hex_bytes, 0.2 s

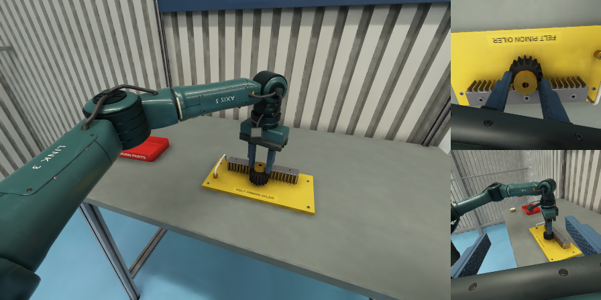R 326 87 155, -81 7 58, 57 -10 82, 110. L 95 310 432, 0 100 0, -82 0 58, 40. Base. Camera 382, 0 52 86, 100 0 0

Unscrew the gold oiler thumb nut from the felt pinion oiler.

800800800800800800000801801804801800760CD9800800800
